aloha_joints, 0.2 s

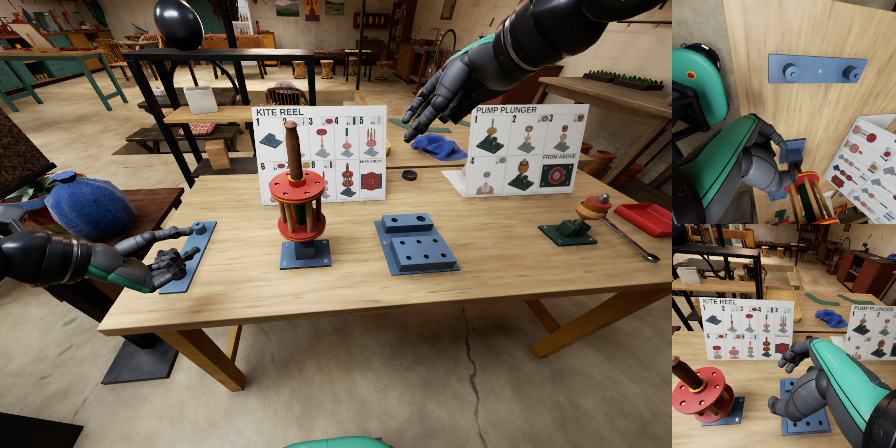R joints 127 66 -87 120 82 -73 89, 515 -159 1127, 18 48 -86, 94 -34 0, 45, tips 15 17 124, 24 77 125, 6 76 126, -10 40 66, -21 39 59. L joints 52 98 -53 130 -76 34 -23, 478 239 933, 68 -72 -14, 9 -11 99, 18, tips 15 -24 125, 15 -70 126, 6 -43 74, -10 -40 66, -22 -39 59. Torso joints 196. Base. Head -5 32. Camera 169 -9 1248, 73 -7 -68, -9 -100 2
[0.913, 1.718, -0.928, 2.269, -1.333, 0.596, -0.398, 0.19, 0.015, -0.024, 0.125, 0.015, -0.070, 0.126, 0.006, -0.043, 0.074, -0.010, -0.040, 0.066, -0.022, -0.039, 0.059, 2.222, 1.156, -1.521, 2.099, 1.430, -1.271, 1.546, 0.47, 0.015, 0.017, 0.124, 0.024, 0.077, 0.125, 0.006, 0.076, 0.126, -0.010, 0.040, 0.066, -0.021, 0.039, 0.059, 0.196, 0.000, 0.000, 0.000, -0.087, 0.560]

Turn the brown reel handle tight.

[0.913, 1.718, -0.928, 2.269, -1.334, 0.596, -0.397, 0.19, 0.015, -0.024, 0.125, 0.015, -0.071, 0.126, 0.006, -0.043, 0.074, -0.010, -0.041, 0.065, -0.021, -0.039, 0.059, 2.206, 1.207, -1.512, 2.110, 1.447, -1.237, 1.510, 0.47, 0.015, 0.017, 0.124, 0.024, 0.077, 0.125, 0.006, 0.076, 0.125, -0.010, 0.040, 0.066, -0.021, 0.039, 0.059, 0.196, 0.000, 0.000, 0.000, -0.084, 0.558]
